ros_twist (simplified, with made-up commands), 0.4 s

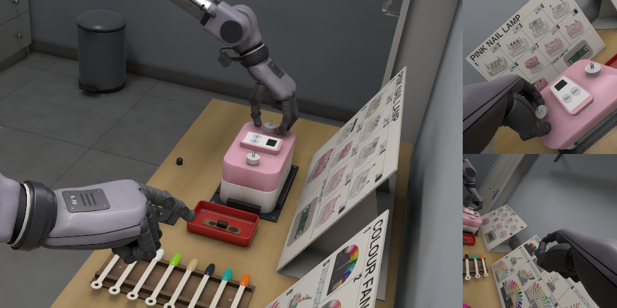R 329 -200 292, 35 33 -88, 64 60 48, 0, tips 32 78 95, 26 110 122, 5 41 64, -11 37 59, -27 36 54. L 323 463 115, -1 -1 -100, -99 11 1, 34, tips 15 -22 125, 23 -72 125, 5 -72 125, -11 -40 66, -27 -38 59. Base. Camera 539 -686 759, -21 82 -53, 95 30 10

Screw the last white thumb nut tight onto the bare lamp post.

right_twist: {linear: {x: 0.000, y: 0.000, z: 0.000}, angular: {x: 0.00, y: 0.00, z: 0.00}}
right_gripper: {position: 0.000}
right_thumb: {thumb_x: 0.000, thumb_y: 0.000, thumb_z: 0.000}
right_index: {index_x: 0.000, index_y: 0.000, index_z: 0.000}
right_middle: {middle_x: 0.000, middle_y: 0.000, middle_z: 0.000}
right_ring: {ring_x: 0.000, ring_y: 0.000, ring_z: 0.000}
right_little: {little_x: 0.000, little_y: 0.000, little_z: 0.000}
left_twist: {linear: {x: 0.003, y: -0.002, z: 0.000}, angular: {x: 0.00, y: -0.01, z: 1.43}}
left_gripper: {position: 0.034}
left_thumb: {thumb_x: 0.000, thumb_y: 0.000, thumb_z: 0.000}
left_index: {index_x: 0.000, index_y: 0.000, index_z: 0.000}
left_middle: {middle_x: 0.000, middle_y: 0.000, middle_z: 0.000}
left_ring: {ring_x: 0.000, ring_y: 0.000, ring_z: 0.000}
left_little: {little_x: 0.000, little_y: 0.000, little_z: 0.000}
cmd_vel: {linear: {x: 0.000, y: 0.000}, angular: {z: 0.000}}
